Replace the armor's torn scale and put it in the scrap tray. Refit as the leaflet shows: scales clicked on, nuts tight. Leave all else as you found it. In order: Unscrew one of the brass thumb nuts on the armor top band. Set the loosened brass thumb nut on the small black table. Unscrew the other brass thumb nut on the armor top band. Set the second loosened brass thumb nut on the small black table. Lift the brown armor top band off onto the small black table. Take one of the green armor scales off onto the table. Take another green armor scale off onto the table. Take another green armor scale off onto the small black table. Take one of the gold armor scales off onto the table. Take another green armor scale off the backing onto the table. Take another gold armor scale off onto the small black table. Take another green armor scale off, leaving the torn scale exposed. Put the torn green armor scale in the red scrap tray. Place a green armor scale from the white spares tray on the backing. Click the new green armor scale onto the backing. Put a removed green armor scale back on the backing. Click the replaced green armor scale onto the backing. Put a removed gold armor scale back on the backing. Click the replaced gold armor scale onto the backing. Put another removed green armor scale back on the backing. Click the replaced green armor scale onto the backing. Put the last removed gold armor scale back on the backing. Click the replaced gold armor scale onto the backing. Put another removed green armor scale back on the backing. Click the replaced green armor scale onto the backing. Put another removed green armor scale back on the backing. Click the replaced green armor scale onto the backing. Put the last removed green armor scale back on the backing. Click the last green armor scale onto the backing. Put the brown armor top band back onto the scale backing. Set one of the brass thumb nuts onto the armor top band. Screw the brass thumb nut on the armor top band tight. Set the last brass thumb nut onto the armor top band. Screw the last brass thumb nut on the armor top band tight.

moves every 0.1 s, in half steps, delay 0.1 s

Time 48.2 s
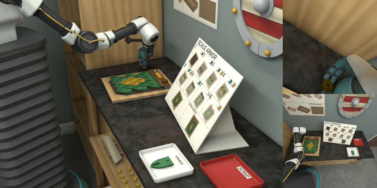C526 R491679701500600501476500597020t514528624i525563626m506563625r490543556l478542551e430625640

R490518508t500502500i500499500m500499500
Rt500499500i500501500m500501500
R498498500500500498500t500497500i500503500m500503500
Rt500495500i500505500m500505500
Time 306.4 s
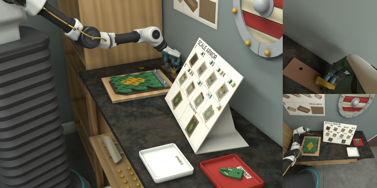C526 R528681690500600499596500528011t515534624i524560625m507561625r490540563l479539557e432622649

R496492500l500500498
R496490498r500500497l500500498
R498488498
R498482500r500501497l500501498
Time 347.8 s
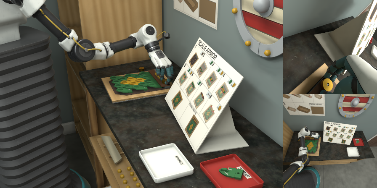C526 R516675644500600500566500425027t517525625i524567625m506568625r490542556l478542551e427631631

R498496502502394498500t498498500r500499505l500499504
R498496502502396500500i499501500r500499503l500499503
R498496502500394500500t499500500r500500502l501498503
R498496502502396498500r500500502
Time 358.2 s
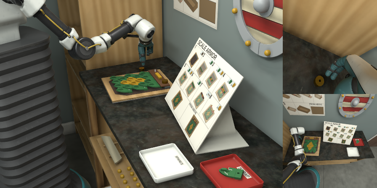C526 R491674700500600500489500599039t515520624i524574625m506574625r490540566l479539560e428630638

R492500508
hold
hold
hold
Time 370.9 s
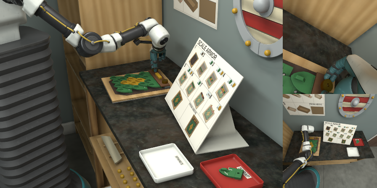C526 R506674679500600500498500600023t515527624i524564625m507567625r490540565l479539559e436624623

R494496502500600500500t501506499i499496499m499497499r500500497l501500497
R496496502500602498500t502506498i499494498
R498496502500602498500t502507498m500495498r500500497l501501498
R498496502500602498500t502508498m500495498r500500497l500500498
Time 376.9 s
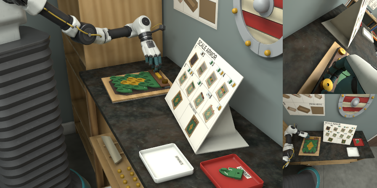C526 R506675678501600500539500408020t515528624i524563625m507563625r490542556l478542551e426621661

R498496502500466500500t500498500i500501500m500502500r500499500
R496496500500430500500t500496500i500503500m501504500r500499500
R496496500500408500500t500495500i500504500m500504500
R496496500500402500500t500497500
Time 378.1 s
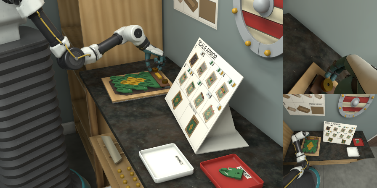C526 R506674678501600499584500554031t515523624i524570626m507570626r490540563l478539557e419637622

R498498500502398502500r500500502
R498496500502400502500t500502500i500496500m500497500r500500502l500500501
R498494500502402502500t500505500i500494500m500494500
R498494500500402502500i500494500
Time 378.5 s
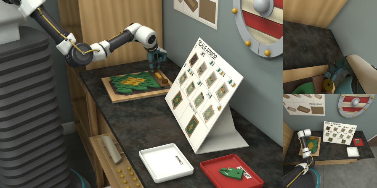C526 R506675678501600500528500596029t515524624i524568626m507568626r490540565l479539559e432628620

R498494502502428502500t500504500i500493500m500494500
Rt500504500i499498499m500499499
R496496498500496500500t500504499i499498499m500498499
Rt500509498i499497499m500498499r500500498l500500498
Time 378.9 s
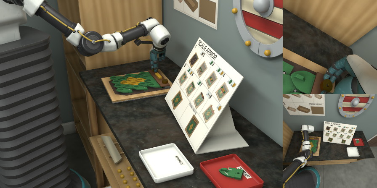C526 R506674679500600500488500599022t516527625i524563626m507564625r490540566l479539560e438622625

R496496500500504500500t500509498i499495499m500496499r500500497l501500497
R496496500500506500500t500507498
R496496500500532500500t500508498m499494498r500500497l501501497
R498496500500568500500r500500497
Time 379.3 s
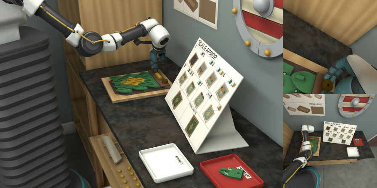C526 R506674679500600500493500600020t515528624i524563626m507564626r490540563l479539557e436624623

R498496498500592500500l500500498
R496496500500598500500t501510498i500495499r500500497l500500498
R496496500500598500500t501511497i499494498m500494498l500500498
R498496500500600500500m500493497r500501497l500501498
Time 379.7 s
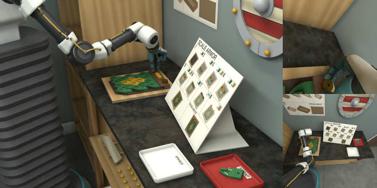C526 R506674679500600500545500589020t515529624i524563626m506564626r491540560l479540555e427631618

R498496500500600500500l500501498
R496496500498602500500l500501498
R496496500498602500500t501511497r499501499
R496496500498602500500
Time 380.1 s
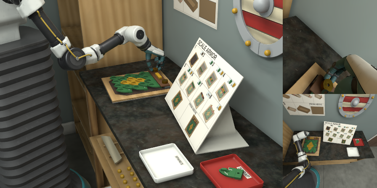C526 R506674679499600501592500539020t515529624i524563626m506564626r491541557l479541552e417638626

R496496500498602500500
R496496500496600500500r500501499l500501499
R496496500496602502500
R496496500498600502500
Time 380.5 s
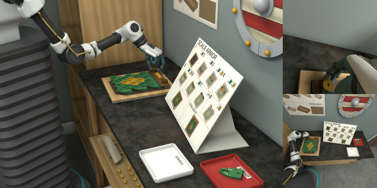C526 R506675679500600501592500461020t515529624i524563626m506564625r490542556l478542551e416635647

R496496500498600502500
R496496500498598500500t501510497r500501500
R494494500498576500500t500505499i500497499m500497499
R494494500500540500500t500499500i500501500m500501500r500499500
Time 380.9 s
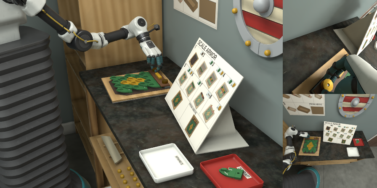C526 R506675679501600500547500411020t515529624i524563625m506564625r490543556l478542551e425622660

R494496500500490502500t500498500i500503500m500502500r500499500
R496496500500444500500t500496500i499504500m500504500
R496496498500414500500t500496500i500504500m500504500
R498496498500402500500
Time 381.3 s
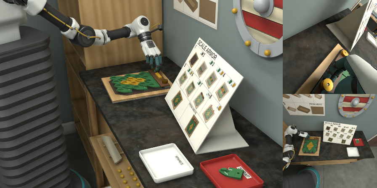C526 R506675679500600500559500419026t515526624i524567626m506568625r490542556l478542551e420629655

R498496498500398500500i500503500r500500501l500499501
R498498500502398498500r500499502l500499503
R498496500502398498500r500499506l500499503
R498496502500400498500r500499504l501498506
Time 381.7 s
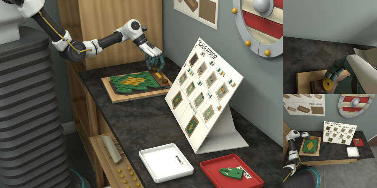C526 R506675678499600500595501470031t515524624i524570626m506570626r490542557l478541552e414637643

R498496502500400500500l501499503
R498496500502398500500r500500502
R498494500502398500500l500500502
R498496500502396500500r500500502
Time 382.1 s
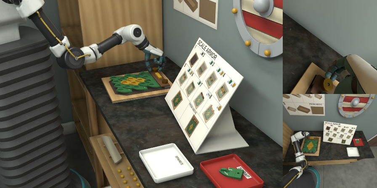C526 R506675678500600499592501539031t515524624i524570626m506570626r490541561l479540556e416638627

R498496500502398502500r500500502
R500496500502400502500r500500502l500500502
R500494502502400502500t500504500i500494500m500494500r500499503
R498494502502400502500l501500501
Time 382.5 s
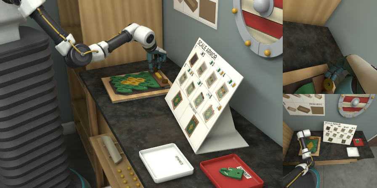C526 R506675678500600499543501590031t515524624i524570626m506570626r490541564l478539558e427631618

R498494502502414502500t500504500i500494500m500494500
R498494502502452502500t500504501i500494500m500494500
Rt500501500i500498499m500499499
R494496498500500500500t501505499i500497499m500498499r500501499l500500499
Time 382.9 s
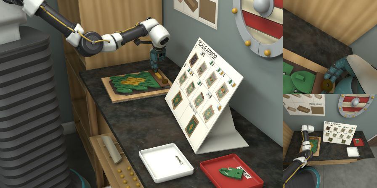C526 R506675679500600500489500599022t515527625i524564626m506563626r490540566l479539559e438622626

R494496498500504500500t501510497i499496498m500497498r500500497l500500497
Rt501511497m500495498
R496496500500518500500t502510497i499494498r500500497
R496496500500554500500r500500497l501500498
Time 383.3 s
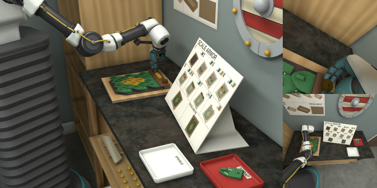C526 R506675678500600500490500600020t514528624i524564625m506563625r490540564l479540557e438623625

R496496500500584500500l501501498
R496494500500598500500i499495499r500500497l501501498
R496496500500602500500r500500497l500500498
R496496500500602498500
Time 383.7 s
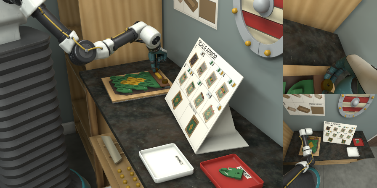C526 R506675678499600500547500588020t514528624i524564625m506563625r491540560l479540554e425633618

R496496500500600498500t503509498r499501497l500500498
R496496500500602500500
R496494502498602500500
R496494502498602500500i499493498m500494498r500501499l500501499
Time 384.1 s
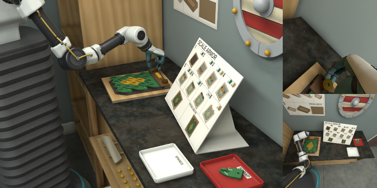C526 R506675678499600501589500545020t514529624i524564626m506564625r490540557l479540552e417638625

R496496502498602500500
R496496500498602500500
R496494502498600500500t503509498r500502499l500501499
R496494502498600500500
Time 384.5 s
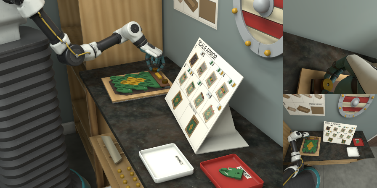C526 R506675678500600501597501476020t515529624i524564625m506563625r490541557l478541552e414637641

R496494502498600500500
R498494502498600502500
R496494502498588502500
R496494502498552500500
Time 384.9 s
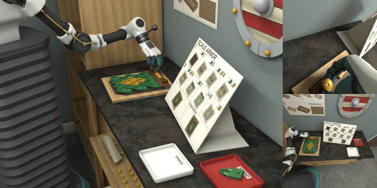C526 R506675678500600501552501414020t515528624i524564625m506563625r490543556l478542551e424623659

hold
R496494500
hold
Rt502509498i499495499m500496499
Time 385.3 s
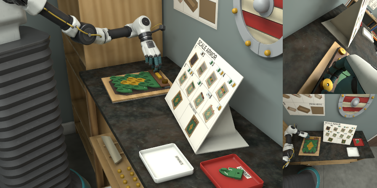C526 R506675678501600500539500408020t515528624i524564625m506563625r490543556l478542551e426621661

R498494502500502500500t501504499i499498499m500498499
Rt500499500i500501500m500501500
R498496502500476500500t500497500i500502500m500503500
R498496500500438500500t500495500i500504500m500504500
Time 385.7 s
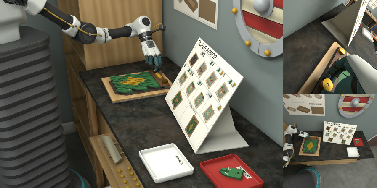C526 R506675678500600500538500408021t515528624i524565625m506564625r490543556l478542551e426621661

R496498498500412500500
R496496498500404500500t500498500
R496496498500402500500i500502500m500502500r500499502l500499501
R496496500500402500500m500502500r500498504l500498504
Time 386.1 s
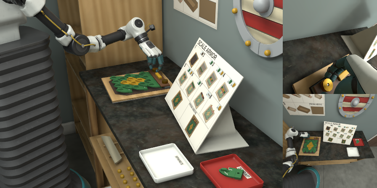C526 R506675679500600500579500439030t515523624i524569625m506568626r490543556l478542551e418632651

R498496500500400498500r500499503l501497504
R498498500502402498500r500499506l501498505
R498498500502402500500l500500503
R498496500500402500500l500500503
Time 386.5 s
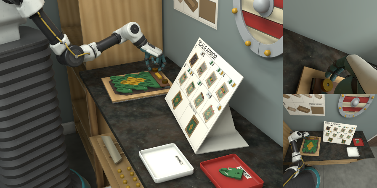C526 R506675679500600500600500504031t515523624i524570625m506570626r490541560l479539555e414639635

R498496500500400500500r500500502
R498496500502400500500i500498500m500498500r500500503l501500503
R498498500502402502500t500504500i500495500m500494500
R498496500502402502500i500495500
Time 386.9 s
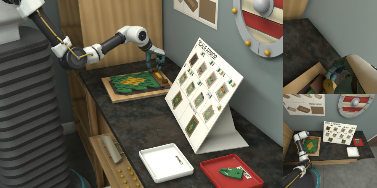C526 R506674679501600500568500574030t515524624i524569625m506569626r490541565l479539559e423634619

R498496500502426502500t500504500i500494500m500494500
R498496500502464502500t500501501i500494500m500499500
R496498500500494502500t500499500i500494500
Rt500503499i499498499m500497499l500500499
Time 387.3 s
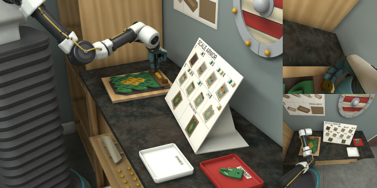C526 R506675679500600500532500595022t515526625i524564626m506564626r490541566l479539560e429630618

R496496498500504500500t501508498i499498498m500495498r500500498l500500498
R498496498500504500500t501509498r500500497l500500497
R498496498500526500500t501509498i499496499m500494498
R496496500500562500500i499495499r500500497l501500497
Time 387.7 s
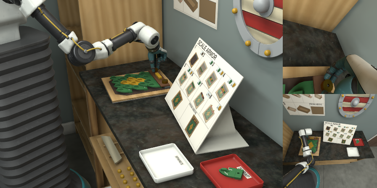C526 R506675679500600500534500594021t515527624i524564625m507564626r490541565l479539558e429630618

R496496500500588500500t501509498r500500497
R496496500500596500500i499494499m499494498l501501498
R496496500500598500500t502510497i499494498m499493497r500500497l500500498
R496496500498598500500l500500498
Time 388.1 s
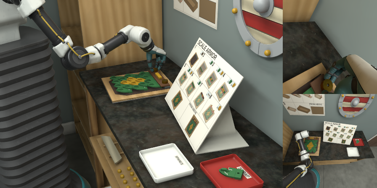C526 R506675679500600501582500557020t514528624i524564626m506564626r491541561l479540555e418638624

R496496500498598500500t502510498r499500497l500500498
R496496500498596500500
R496496500498598500500
R496496500498598500500r500501498l500501499
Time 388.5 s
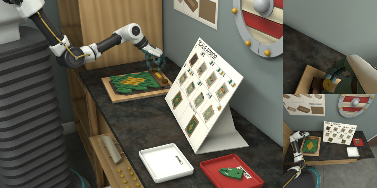C526 R506675678500600501600500493020t515528624i524564625m506563625r490540558l479540553e414638639

R496496500498598500500
R496496500498596500500
R496496502498598502500m500494498r500501499l500501499
R496496502498596502500
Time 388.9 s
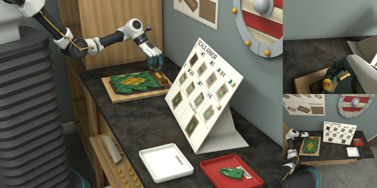C526 R506675678500600501573500431020t515528624i524564625m506563625r490541557l478541552e420629654

R496496500498574500500t501504499i500497499m500497499
R496496500500538500500t500499500i500501500m500500499r500499500l500499501
R496496500500490500500t500498500i500503500m500502500
R496496500500444500500t500496500i500504500m500504500
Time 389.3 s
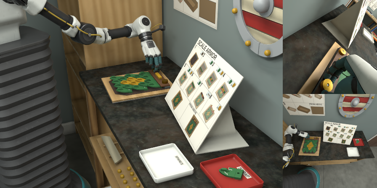C526 R506675679500600500539500408022t515527624i524565625m506564625r490541556l478541551e425622660

R496496500500414500500t500496500i500504500m500504500
R496496498500402500500t500498500
R498496500500402500500
R498498500500402500500m500502500r500499502l501499503
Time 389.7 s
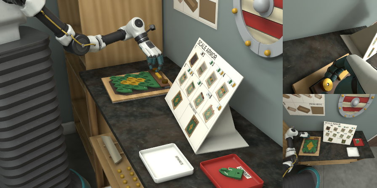C526 R506675678500600500583500445030t514524624i524569625m506568625r490541556l478541552e416635647

R498496500500400498500r500499506
R498496500502400498500r500499505
R498496500502400500500l501498503
R498496500500402500500r500501504l501498503
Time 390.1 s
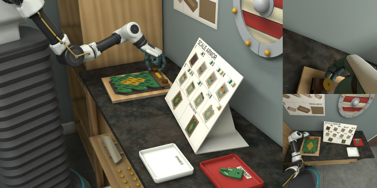C526 R506675679500600500599500512031t514524624i524569625m506570625r490540561l478540555e415639631

R498496500500402500500
R498496500502402500500r500501503
R498496500502402502500t501505500i500495500m500495500r500500502l500501502
R498496500502402502500
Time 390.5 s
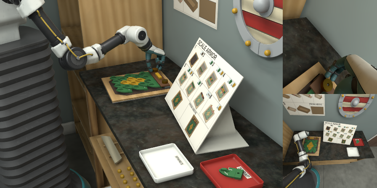C526 R506675678501600499569500573030t514524624i524569625m506570625r490540565l479538558e423634619

R498496500502422502500i500495500m500495500
Rt500499500i500495500m500495500
Ri499500500m500498500
Rt500504499i499498499m500499499r500500499
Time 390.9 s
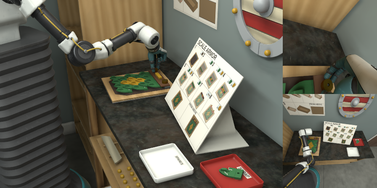C526 R506675679500600500532500595023t515526624i524564626m506564626r490540566l479539559e429630618

R496496500500504500500t500510498i499496498m500497498r500500497l500501498
Rt501513497i499494498m500495497l501500497
R498496500500524500500t501511498r500500497l501500497
R498496500500558500500r500500497l501500497
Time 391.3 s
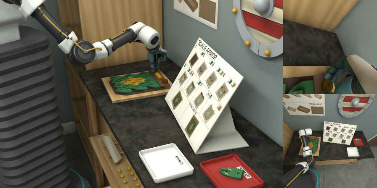C526 R506675678500600500535500594020t515528624i524564625m506564625r490540563l479539557e428631618

R496496500500586500500m500495499
R496496500500596500500r500500497l500500498
R498496502500598500500r500500497l500500498
R498496500500598498500
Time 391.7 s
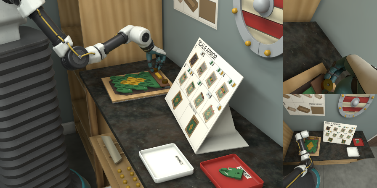C526 R506675678499600500575500566020t514529624i524564625m506564625r491540561l479539555e421636621

R498496500498598498500r499501497l500501498
R498496500498598500500
R498496500498598500500
R498496500498598500500t502510497r500501499l500501499
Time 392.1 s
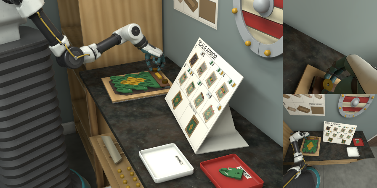C526 R506675679500600501600500503020t515529624i524564625m506564625r490541557l479540552e414639635

R496496500498598500500
R496496500498598500500
R496496500500596500500r500502499l500501499
R498496500500598500500
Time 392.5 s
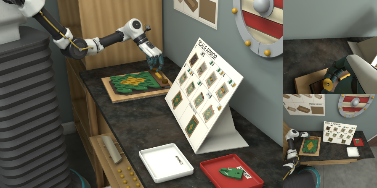C526 R506675679500600500574500432020t515529624i524564625m506564625r490541557l478541551e420629654

R496494500500576500500
R496494500498540500500
hold
hold
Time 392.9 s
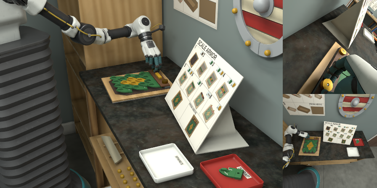C526 R506675679500600500539500408020t515529624i524564625m506564625r490543556l478542551e426621661

hold
R496496500502502500500t500505499i500497499m500498499
R496496500502496500500t499500500i500499500m500500501
R498496500500466500500t500498500i500502500m500502500
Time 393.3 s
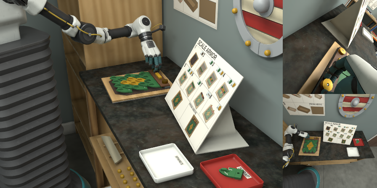C526 R506675679500600500538500408020t516529624i524564625m506564625r490543556l478542551e426621661

R498496500500434500500t500496500i500504500m500504500
R496496500500414500500t500496500
R498496500500406500500
R498498500500404498500t500499500m500502500r500499502l500499501
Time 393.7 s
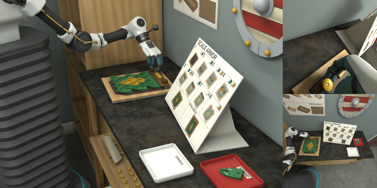C526 R506675679500600500570501428028t515525624i524568625m506568626r490543556l478542551e419630654

R498496500500406498500r500498504l500498504
R496496498500406500500i500501500r500499503l501497504
R498496500500406500500r500499506l501499505
R498498500502406500500
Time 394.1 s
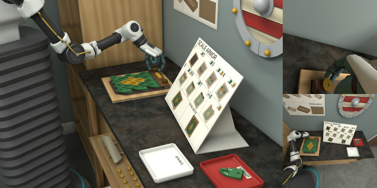C526 R506675679500600500599500487030t515524624i524569625m506569626r490541559l478540554e414638639

R498496500502406500500t500505500i500496500m500495500r500499506l500500505
R498496500502406500500
R498496500502408500500i499495500m500494500
R498496500502440500500t500504500i499495500m500497500
